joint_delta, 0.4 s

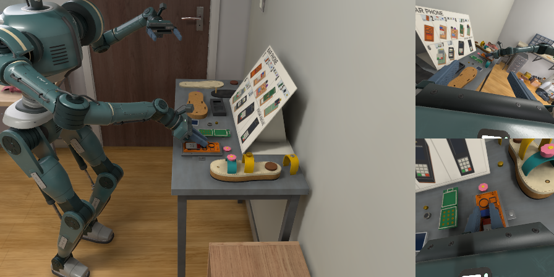R joints 74 21 -98 79 -153 43 72, 644 -24 39, 74 25 -62, 32 -95 0, 21. L joints -30 48 58 118 125 -70 135, 353 384 265, 66 -72 -22, -72 -69 9, 110. Torso joints 414. Base. Camera 908 -1060 749, -20 81 -55, 96 26 5

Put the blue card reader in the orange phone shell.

R497499500497498498500498
